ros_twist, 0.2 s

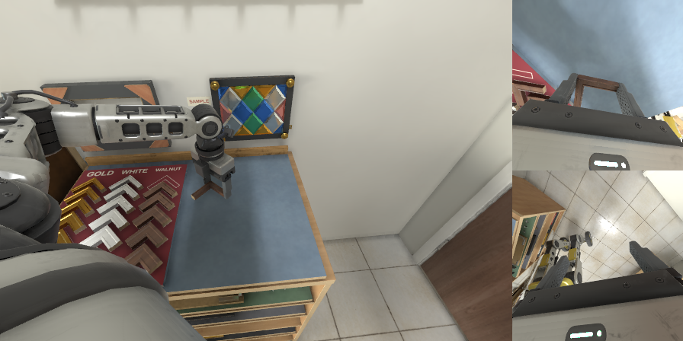R 273 -374 360, 0 0 -100, 0 -100 0, 110. L 390 380 89, 0 0 -100, -7 -100 0, 71. Base. Head 35 43. Camera 108 48 544, 60 42 -68, 57 -82 0

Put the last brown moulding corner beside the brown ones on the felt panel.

right_twist: {linear: {x: 0.000, y: 0.000, z: 0.000}, angular: {x: 0.00, y: 0.00, z: 0.00}}
right_gripper: {position: 0.110}
left_twist: {linear: {x: -0.036, y: 0.227, z: 0.000}, angular: {x: 0.00, y: 0.00, z: 0.00}}
left_gripper: {position: 0.061}
cmd_vel: {linear: {x: 0.000, y: 0.000}, angular: {z: 0.00}}
head: {pan: 0.00, tilt: 0.00}
